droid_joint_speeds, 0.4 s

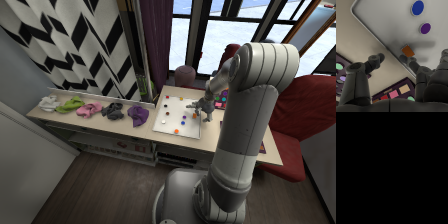R joints 1 27 -3 114 -7 44 -59, 554 -23 67, 2 2 -100, 76 65 3, 39, tips 0 -32 175, 30 124 157, 0 30 178, -30 125 157. Torso joints 758. Base. Camera 15 164 771, 62 6 -78, 10 -99 0

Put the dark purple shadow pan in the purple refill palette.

[-0.40, 0.10, 0.03, -0.17, -0.08, 0.07, 0.49, 0.74, 0.000, 0.000, 0.000, 0.000, 0.000, 0.000, 0.000, 0.000, 0.000, 0.000, 0.000, 0.000, 0.001, 0.000, 0.000, 0.000]
